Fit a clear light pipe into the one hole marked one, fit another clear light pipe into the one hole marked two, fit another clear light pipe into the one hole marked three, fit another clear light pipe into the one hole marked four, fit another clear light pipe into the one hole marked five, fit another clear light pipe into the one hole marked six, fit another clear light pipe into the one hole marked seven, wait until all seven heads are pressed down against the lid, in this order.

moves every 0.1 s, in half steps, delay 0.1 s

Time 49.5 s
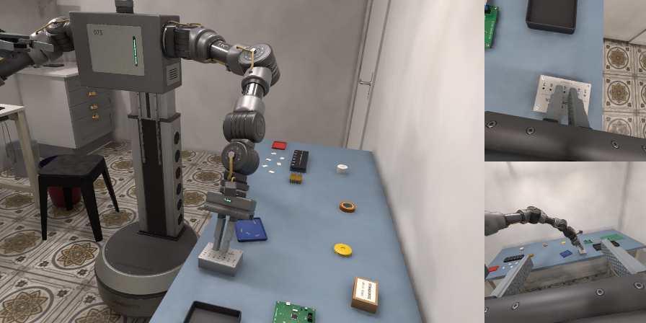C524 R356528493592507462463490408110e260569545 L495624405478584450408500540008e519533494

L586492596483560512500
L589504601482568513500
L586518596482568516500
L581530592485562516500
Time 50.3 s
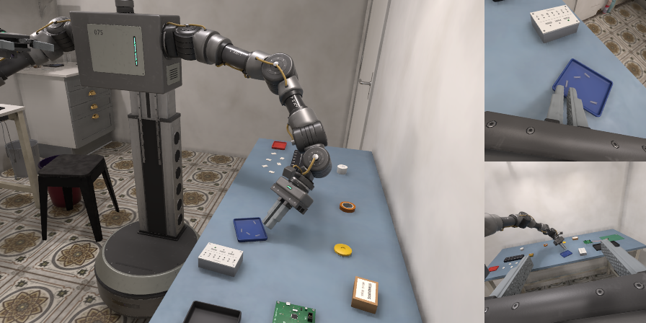C524 R357527494592507462463489408110e260569545 L523630436438571466451500587008e532543511

hold
L499500499
hold
hold
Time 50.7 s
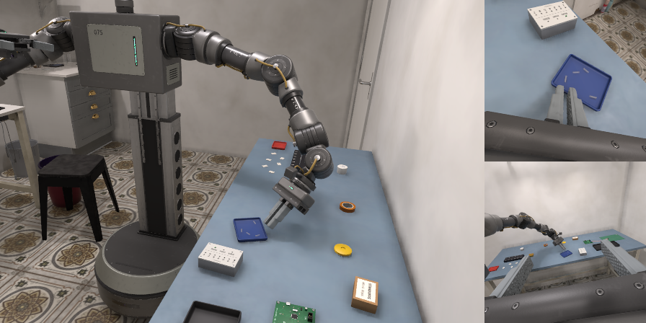C524 R356527494592507462463490408110e261569545 L523630437438571466452500587008e532544512

L483502489
L467504480500502500500
L461506477
L468506481
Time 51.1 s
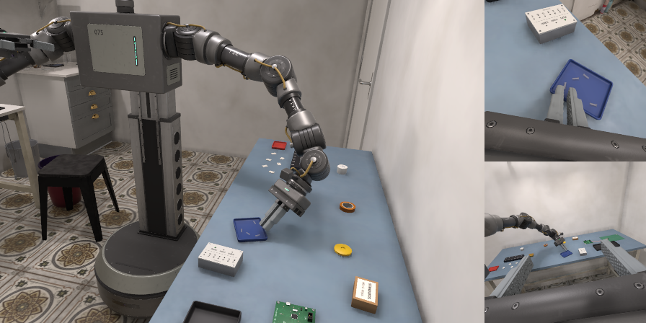C524 R356527494592507462463490408110e261569545 L518631434438571466452500588008e530544509

L478508488
L488510492
L497512497
L500510500
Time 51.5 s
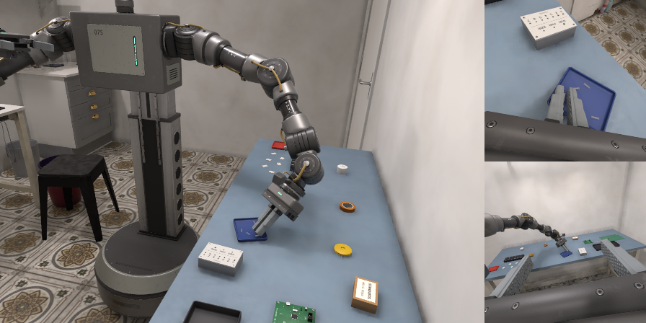C524 R356527494592507462463490408110e261569545 L515633432438571466452500588008e529546508

L500506500
L500504500
hold
hold
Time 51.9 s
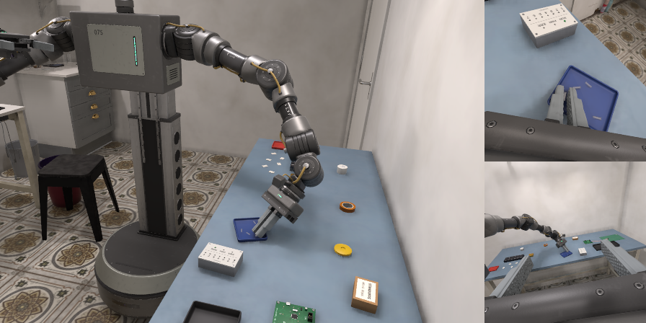C524 R356527494592507462463490408110e260569545 L515634432438571466452500588008e528547507

hold
L500500500500500500493
hold
hold
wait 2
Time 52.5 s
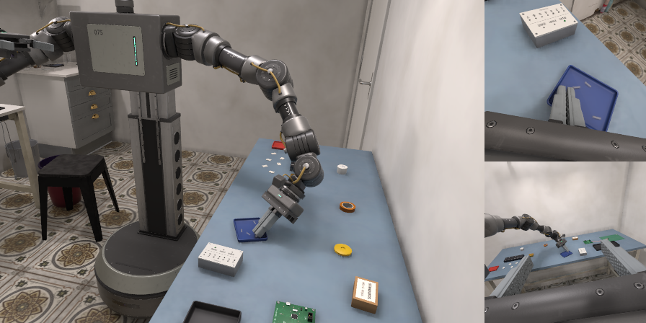C524 R356527494592507462463490408110e261569545 L515634432438571466452500588002e528547507

hold
L500494500
L499486501500496500509
L496484507500484500500
L495486514500468500500
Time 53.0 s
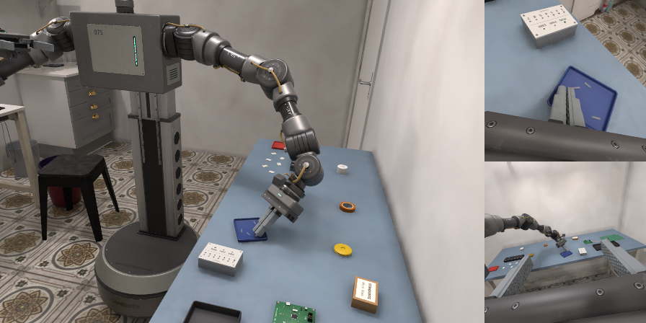C524 R356528494592507462463490408110e261569545 L515633432439571465451500587002e531543509

L496492519500452500500
L498494520500440500500
L498498520500436500509
L496500519499436501509
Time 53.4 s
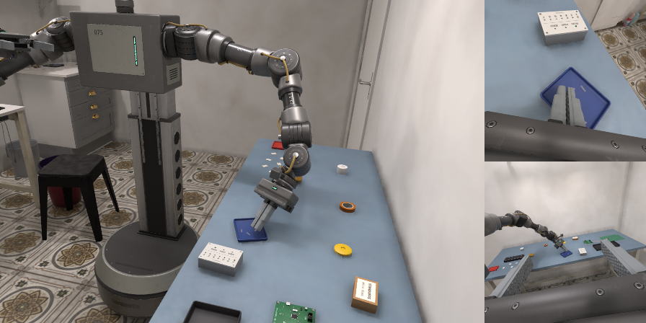C524 R357527494592507462463489408110e261569545 L515631435454571446424500565002e539538522

L496504516499444501509
L498508517500454500509
L499508510500474500509
L500510506500490500509
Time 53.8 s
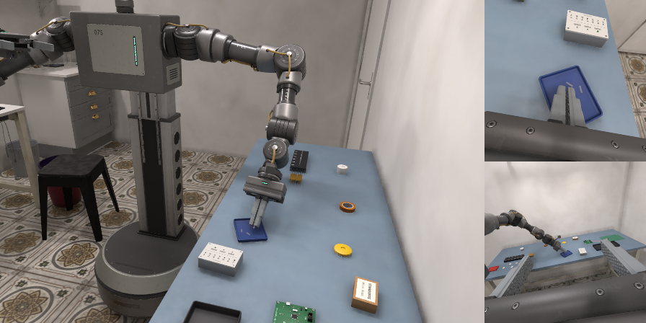C524 R356527494592507462463490408110e261569545 L514632439475571434406500534003e542537527

L500510500
L500508500500500500509
hold
hold
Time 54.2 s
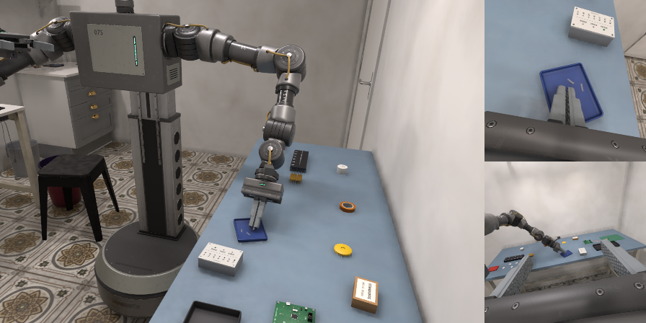C524 R356528494592507462463490408110e261569545 L514634439477571433405500532003e541537526

hold
L500500500500500500514
L500500500500500500506
hold
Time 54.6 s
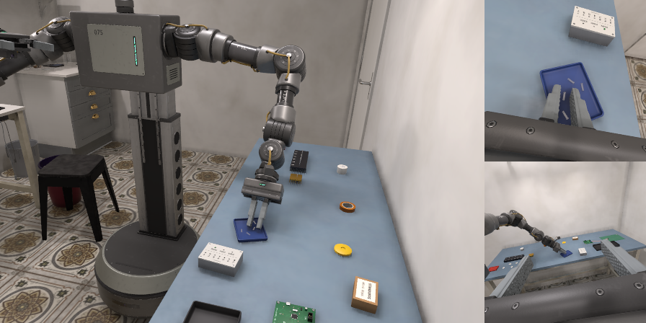C524 R356527494592507462463490408110e261569545 L514634439477571433405500532017e541537526

hold
hold
hold
L500494500
L500486500
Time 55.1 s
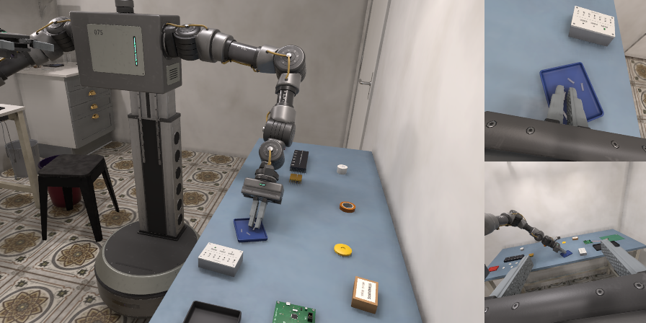C524 R356527494592507462463490408110e261569545 L514634439477571433405500532007e542537526

L500482500508500497500
L500486506525500491500
L500492508540502486500e490476472
L502498510552500482500e477480449
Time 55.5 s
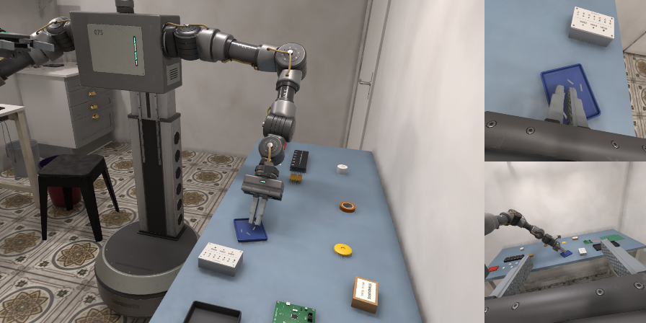C524 R357527494592507462463489408110e261569545 L514631440479578441405500533007e541534525

L503502508557500479500
L503506511560500479500
L505504513560500479500
L506504517560500479500
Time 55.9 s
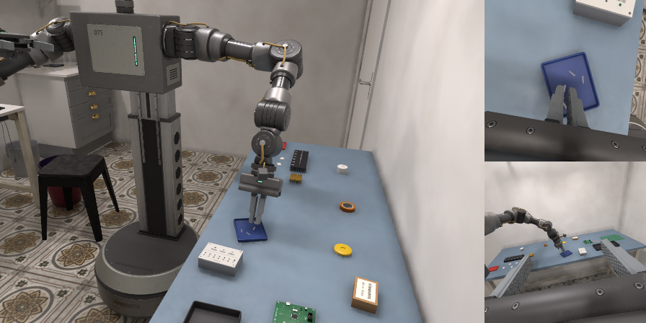C524 R356527494592507462463490408110e260569545 L515632442490596474406500533007e532532509

L503502514548500484500
L502500507525500491500
hold
hold
